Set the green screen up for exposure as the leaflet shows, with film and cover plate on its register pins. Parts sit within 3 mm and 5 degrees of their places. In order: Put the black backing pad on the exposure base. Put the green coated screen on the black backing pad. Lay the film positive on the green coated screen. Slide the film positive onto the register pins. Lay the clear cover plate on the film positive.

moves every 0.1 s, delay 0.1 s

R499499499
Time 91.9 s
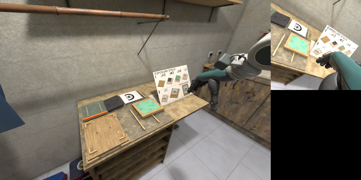C532 R565560328500600499478501598096t515488623i521606624m504606625r487607622l472604602e616526238 E487531

B500499503
B501496509
B502493518
B503489528
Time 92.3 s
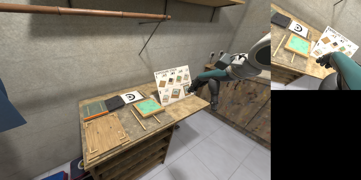C531 R565560328500600499478501598096t515488623i521606624m504606625r487607622l472604602e616526238 E487531

B505486538
B506482546
B507479553
B507477559
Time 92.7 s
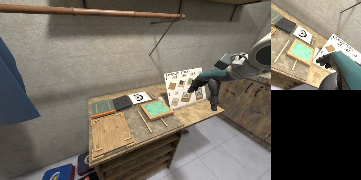C531 R565560328500600499478501598096t515488623i521606624m504606625r487607622l472604602e616527238 E487531

B508475565
B509473571
R498500500 B510471576
B511470579
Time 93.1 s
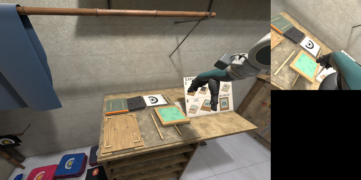C531 R565560328500600499478501598096t515488623i521606624m504606625r487607622l472604602e616526238 E487531

B511470580
B511469581
B511469581
B511469580
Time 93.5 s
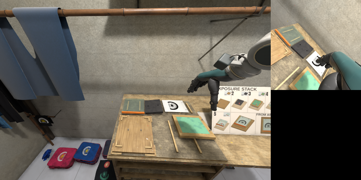C532 R564560328500600499478501598096t515488623i521606624m504606625r487607622l472604602e616526238 E487531

B510471578
B510472575
B509473570
B508475565
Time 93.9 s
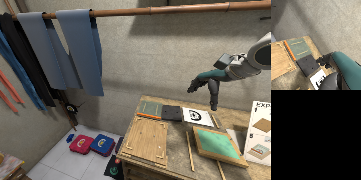C532 R564560328500600499478501598096t515488623i521606624m504606625r487607622l472604602e616526238 E487531

B507478559
B507480552
B506483544
B504486536
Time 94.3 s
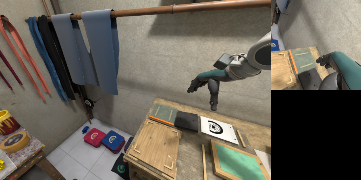C532 R564560328500600499478501598096t515488623i521606624m504606625r487607622l472604602e616526237 E487531

B503490527
B502493518
B501497508
hold
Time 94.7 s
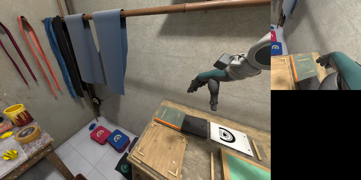C532 R564560328500600499478501598096t515488623i521606624m504606625r487607622l472604602e616526237 E487531

hold
Ri500501500 B500500500
Rt500495498i500506497m500503498r500501500
Rt499488494i500512494m500510494r500506497l500503498
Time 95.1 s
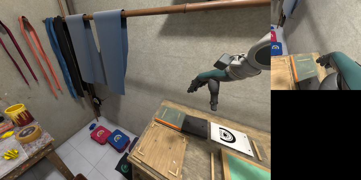C532 R565560328500600499478501598096t515487623i521606624m504607625r487607622l472604602e616526238 E487531

Rt499481489i500519488m500518489r500510494l500507495
Rt501481485i500520486m500518487r500519487l498515488
Rt499488490i500513489m500510491r500514489l498516486
Rt501495494i500507492m500507493
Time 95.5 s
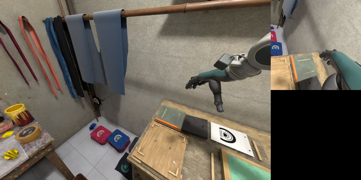C532 R565560328500600499478501598096t515465608i521627611m504626611r487624610l470618592e616526238 E487531

Rt500499498r500506494
Rm500503498r500505496l499504495
R499499499
R499496499e501498500
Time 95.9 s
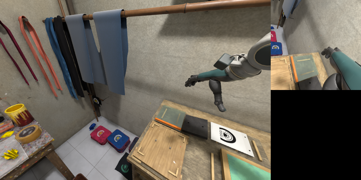C532 R565560328500600499478501598096t515464607i521629607m504630608r487630605l469624585e616526238 E487531

R499490499e501493500
R498485499e501487500
R498481499e501483500
R499476499e500480500
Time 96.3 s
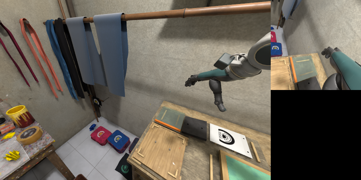C532 R564560328500600499478501598096t515464606i521630607m504630608r487631605l469624584e616526238 E487531

R499474499e500480500
R499475499e500480500
R499477499e501481500
R499478499e501481500
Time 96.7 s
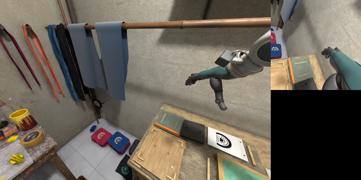C532 R565559328500600499478501598096t515464606i521630607m504630608r487631605l469624584e616526238 E487531

R499479499e501481500
R499479499e501481500
R498478499e501481500
R498479499e501481500
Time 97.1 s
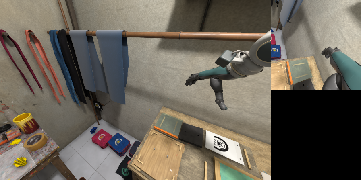C532 R564559328500600499478501598096t515464606i521630607m504630608r487631605l469624584e616526238 E487531

R499479499e501481500
R499479499e501481500
R499477499e501481500
R499478499e501481500
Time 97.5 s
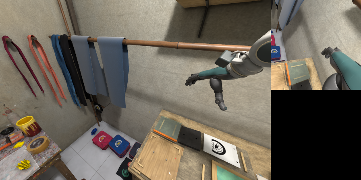C532 R564559328500600499478501598096t515464606i521630607m504630608r487631605l469624584e616526238 E487531

R499478499e501481500
R498479499e501481500
R498479499e501481500
R499479499e501481500
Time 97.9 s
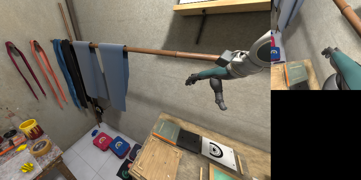C532 R564559328500600499478501598096t515464606i521630607m504630608r487631605l469624584e616526238 E487531

R499481499e501482500
R499485499e502484500
R499490499e502490500
hold
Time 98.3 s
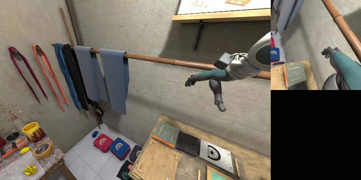C532 R565561328500600499478501598096t515464606i521630607m504630608r487631605l469624584e616527238 E487531

hold
hold
R498498499
hold
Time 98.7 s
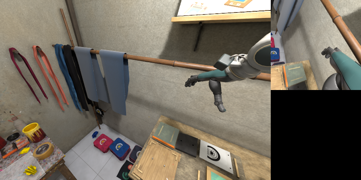C532 R564561328500600499478501598096t515464606i521630607m504630608r487631605l469624584e616526238 E487531

R499500499i500500501r500499501l501500500
R501508502500498500500t500500501i500499501m500499501l501500500
R503517505499495500500l500500499
R506531509499491499500
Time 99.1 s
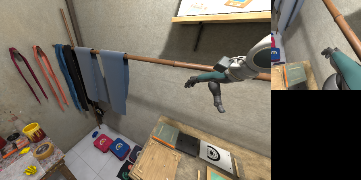C532 R565564329500600498475502597096t515464607i521629607m504629609r487630605l470624585e617529239 E487531

R509542513499488499500l500500499e509525510
R510548513498488499500e508524510
R510548512498488499500e506520510
R510548512499487499500
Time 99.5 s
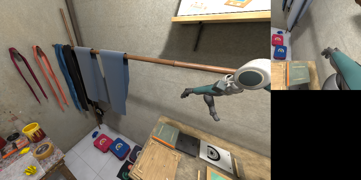C532 R570584334501600495458505590096t515464608i521629608m504629609r487630605l470622587e620539244 E487531

R511548512499488499500
R512548511499488499500
R512548510499488499500
R512548510499489499500
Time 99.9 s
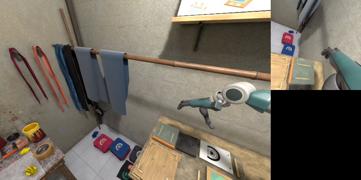C532 R575606340503600494441507581096t515464608i521629608m504629609r487630605l470622587e622548249 E487531

R512548509499489498500
R513548508499489498500
R513548508499489499500
R513549507499489499500
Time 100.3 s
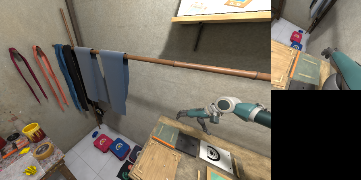C532 R581627344506600492429509570096t515464608i521629608m504629609r487630605l470622587e622558257 E487531

R513549507500489498500
R513547508500490498500
R514547509499491498500
R515545512500492499500
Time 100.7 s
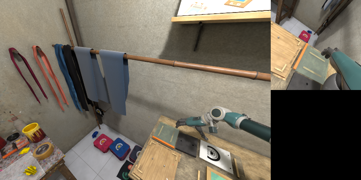C532 R588648348509599492419512558096t515464608i521629608m504629609r487630605l470622587e619572264 E487531

R516543514500494499500
R515539513500496499500
R513536511500497499500
R509533507
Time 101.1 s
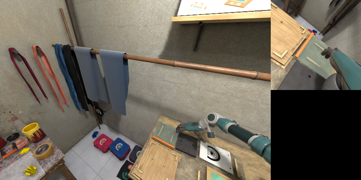C532 R594666354510599492415512551096t515464608i521629608m504629609r487630605l470622587e613587271 E487531

R505528504
R502518501
R500508499
R499502498
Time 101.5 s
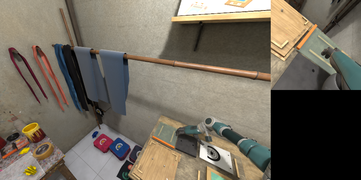C532 R596675355510599492415513551096t515464608i521629608m504629609r487630605l470622587e610593274 E487531

R499500499
hold
hold
hold
hold
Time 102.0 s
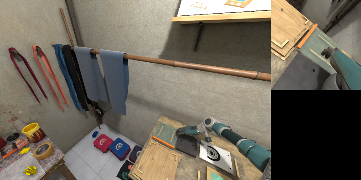C532 R596676355510599492415513551096t515464608i521629608m504629609r487630605l470622587e610593274 E487531

R499498498
R498497497
hold
hold
hold
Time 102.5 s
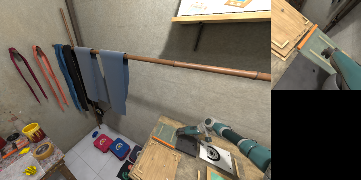C532 R596675355510599492415513551096t515464608i521629608m504629609r487630605l470622587e610592274 E487531

E491508
R499499499 E467530
E436559
E411582
E404588
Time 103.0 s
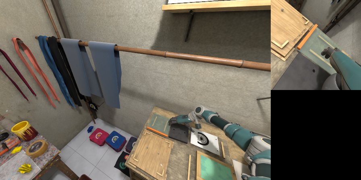C540 R574672369511599494408513537096t515464608i521629608m504629609r487630605l470622587e601589291 E478540

E419574
hold
hold
hold
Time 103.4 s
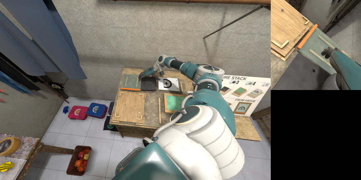C557 R526665388513599498401513506096t515464608i521629608m504629609r487630605l470622587e576583323 E460556

hold
hold
hold
hold
R504506498
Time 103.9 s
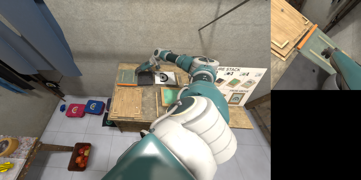C558 R524665389513599498401513505096t515464608i521629608m504629609r487630605l470622587e574582324 E459557

R507514498
R507518498
R506517498
R503515498
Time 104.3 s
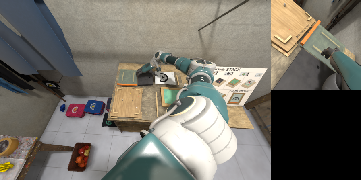C558 R526672389513599498401513505096t515464608i521629608m504629609r487630605l470622587e573586324 E459557

R501513498
R501509498
R503504498
R503501498
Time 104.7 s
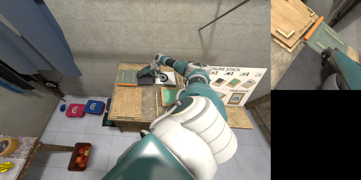C558 R527677389513599498401513505096t515464608i521629608m504630609r487630605l470622587e571589323 E459557

R504500498
R504499498
R505499498
R505499498
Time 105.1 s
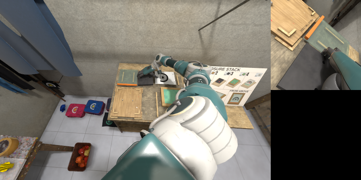C558 R529677389513599498401513505096t515464608i521629608m504630608r487630605l470622587e571589323 E459557

R505499498
R503498498m500498501
R502496498
R500495498m501497501
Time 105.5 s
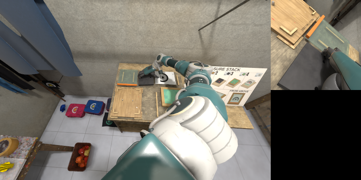C558 R530676389513599498401513505096t515464608i521629608m504630609r487630605l470622587e572588323 E459557

R498495499m500499501
R496495499
R495495498m500501500
R497496498
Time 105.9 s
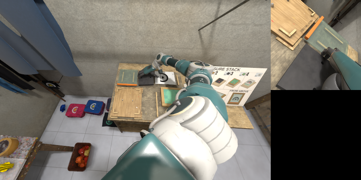C558 R529675389513599498401513505096t515464608i521629608m504629610r487630605l470622587e573587323 E459557

hold
hold
hold
R498501499
R497503499
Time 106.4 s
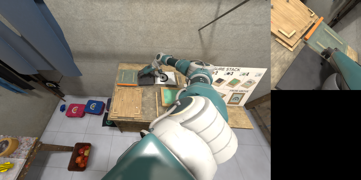C558 R529675389513599498401513505096t515464608i521629608m504629609r487630605l470622587e572587323 E459557

R498504499
R499504499
R501504498
R502503498
